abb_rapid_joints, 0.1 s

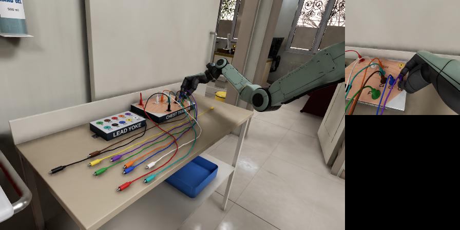R joints 9 39 69 41 -80 -5, 786 71 68, -11 56 -82, 98 20 0, 0, tips 16 43 148, 25 66 150, 8 52 78, -14 50 70. Torso joints 549. Base. Camera -114 749 424, 76 -52 -40, -53 -85 9
MoveAbsJ [9.1,39.4,68.9,40.6,-79.7,-5.5], vmax, fine, tool0;
g_MoveTo 0.0;
Set_thumb [16.1,42.7,148.1];
Set_index [25.1,65.7,149.9];
Set_middle [8.2,52.5,77.9];
Set_ring [-13.5,49.7,70.1];
Set_torso [548.5];
Set_base [0.0,0.0,0.0];

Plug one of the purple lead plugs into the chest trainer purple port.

MoveAbsJ [9.1,39.2,68.7,40.4,-79.5,-5.7], vmax, fine, tool0;
Set_thumb [27.5,67.9,138.0];
Set_index [25.8,43.2,139.6];
Set_middle [8.1,52.9,76.9];
Set_ring [-13.5,50.5,68.1];
